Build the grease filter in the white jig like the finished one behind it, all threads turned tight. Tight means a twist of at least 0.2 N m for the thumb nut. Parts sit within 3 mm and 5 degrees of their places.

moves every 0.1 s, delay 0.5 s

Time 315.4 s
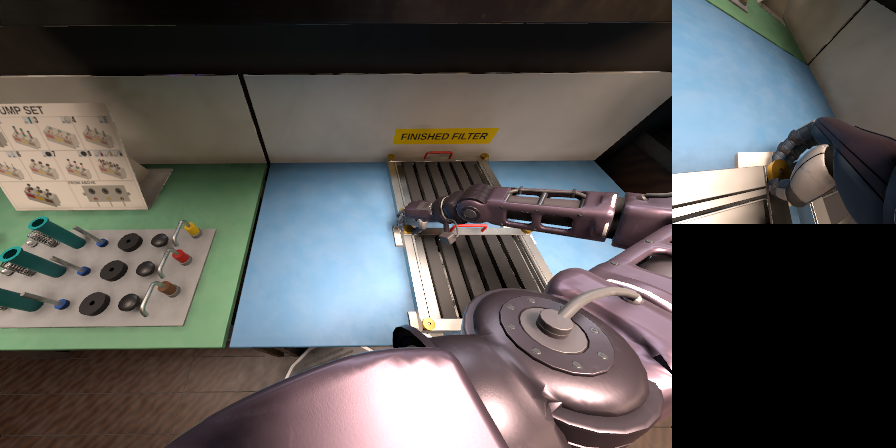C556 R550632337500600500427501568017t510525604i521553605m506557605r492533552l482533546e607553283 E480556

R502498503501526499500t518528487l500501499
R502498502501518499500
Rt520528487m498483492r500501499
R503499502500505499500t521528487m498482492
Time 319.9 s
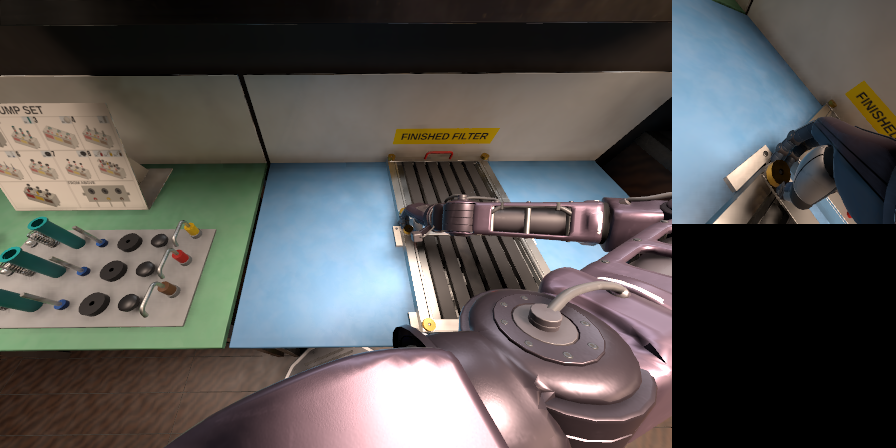C556 R549632338500600500476500597014t502526603i522550604m505555605r492534549l482533544e606554285 E480556

hold
Rt515522492i497491496m501487494
Rt505507499i499497499m500496499
Rt499499500i500501500m500501500
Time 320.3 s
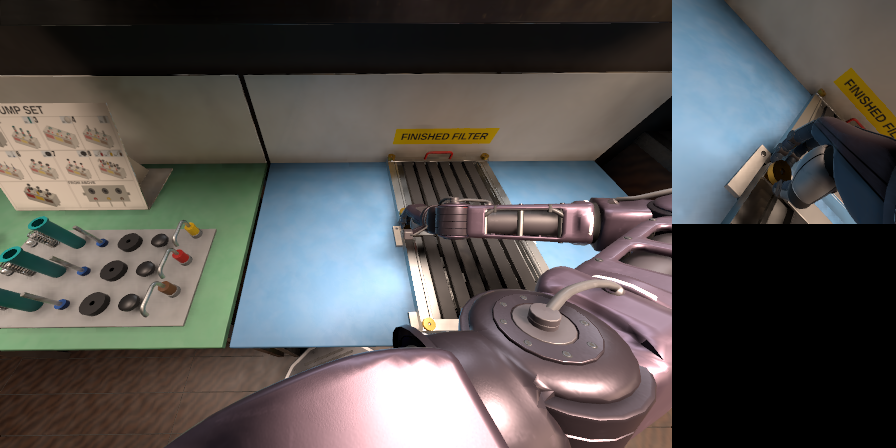C556 R549632338500600500487500599015t505526603i522551605m504556605r492535547l482534543e605556287 E480556

Rt500497500i500503500m499503500
Rt501494500i500506500m500505500r500500501
Rt505481500i499519500m500517499l500499503
Rt506473500i500532498m501524499r500499505
Rt506479500i498524499m501517499r500499503
Rt504490500i499511500r500498504l501499504
Ri499500501m501502500r500498503
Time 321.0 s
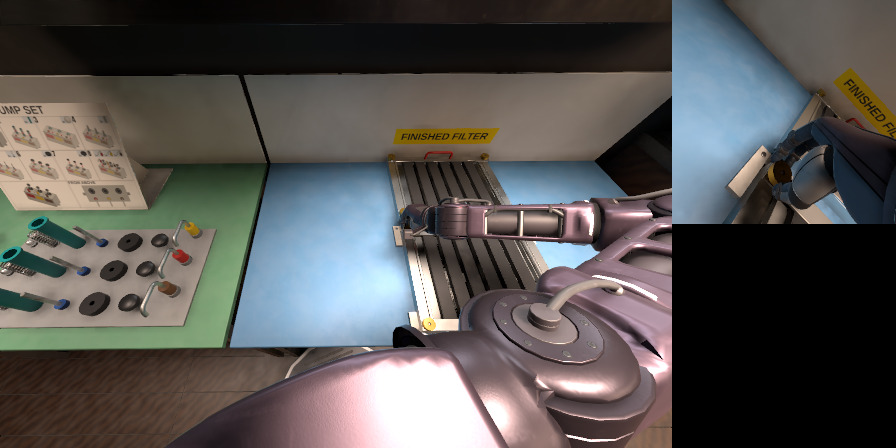C556 R549632338500600500488500599020t504523604i522553605m503558606r492535547l482535543e605556286 E480556

Rm502502500
Rt501500500m502503500r500500502
Rl500500501
hold
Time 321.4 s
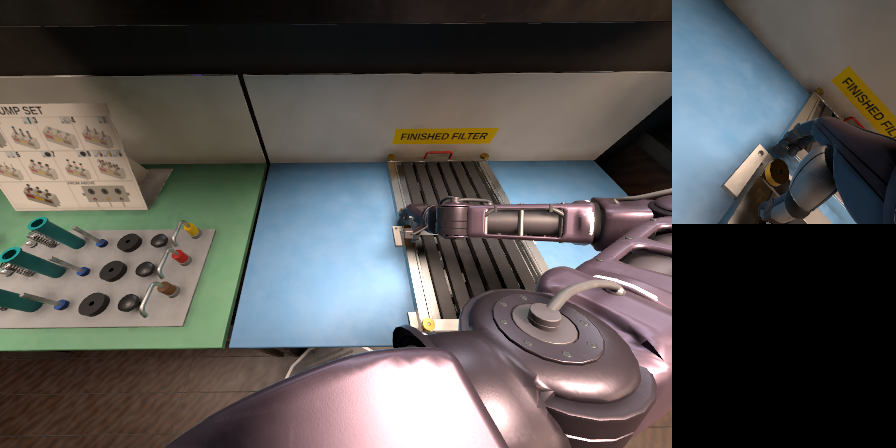C556 R549632338500600500488500599067t510500604i521581604m504578605r492534551l482534546e605555286 E480556

R499499500m501504500r500501501
R499493500
R499485500
R499474500
R499465500m500499500
R499457499m499498500
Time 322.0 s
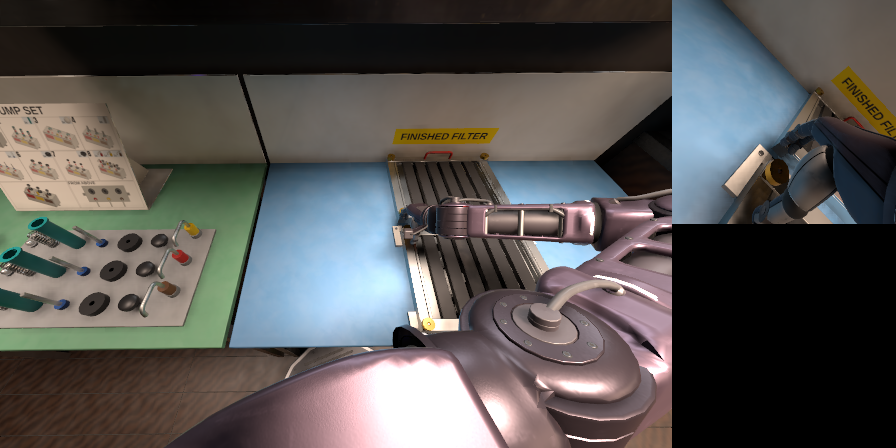C556 R549632338500600500488500599070t512498604i520581605m505579605r492533554l482533550e605555286 E480556

R499455495
R499457485
R499464479499500500500
R499478484
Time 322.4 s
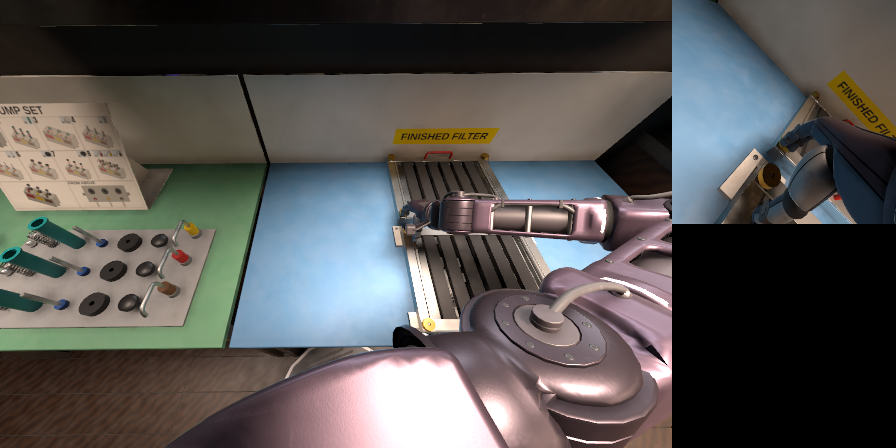C556 R549626338500600500488500599072t512498604i520581605m506583605r492534555l482533550e606553284 E480556

hold
hold
hold
hold
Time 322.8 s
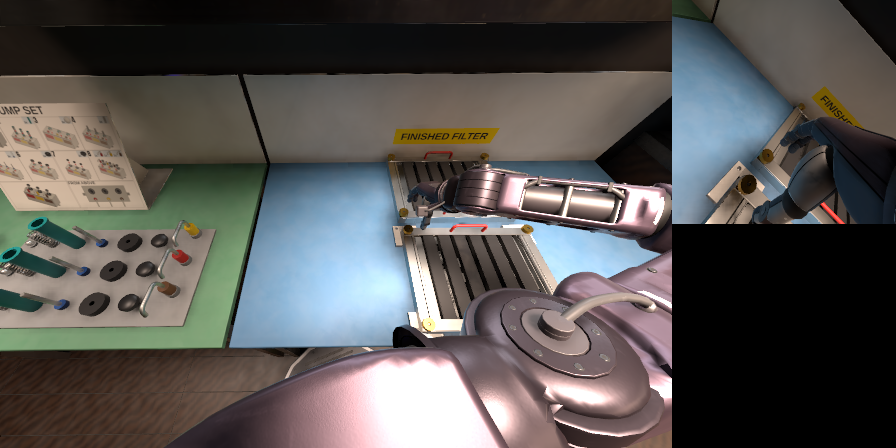C556 R550609335500600500488500599071t513498604i520581605m505581605r492534555l482533550e609548277 E480556

hold
hold
hold
hold
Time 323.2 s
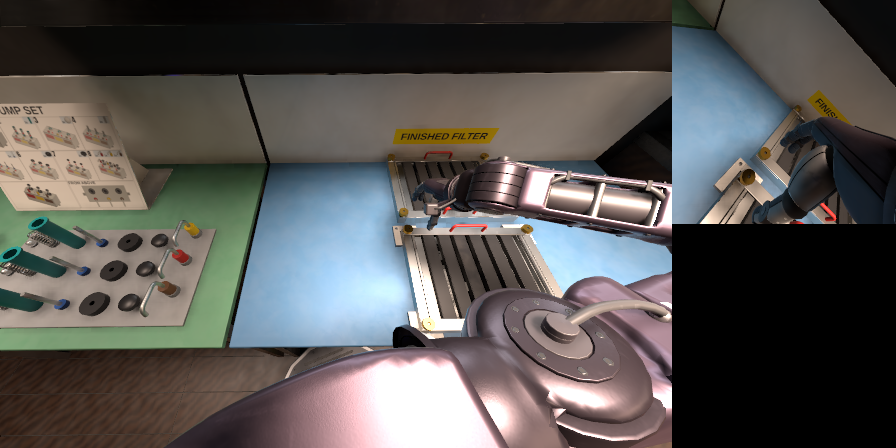C556 R550603331500600500488500599071t513498604i520581605m505581605r492534555l482533550e610546274 E480556

hold
hold
hold
hold
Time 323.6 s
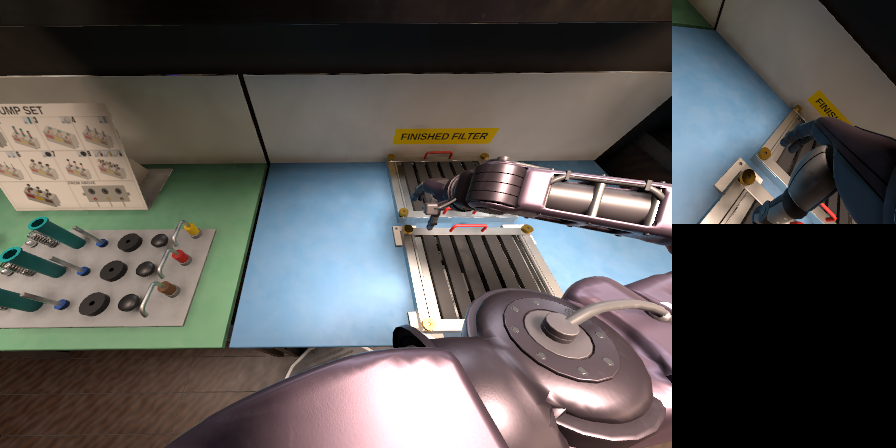C556 R550603331500600500488500599071t513498604i520581605m505581605r492534555l482533550e610546274 E480556

hold
hold
hold
hold
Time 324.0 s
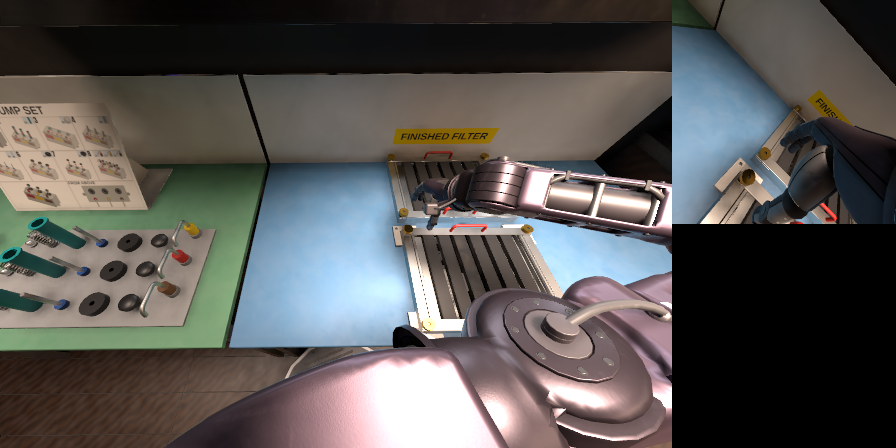C556 R550603331500600500488500599071t513498604i520581605m505581605r492534555l482533550e610546274 E480556

done
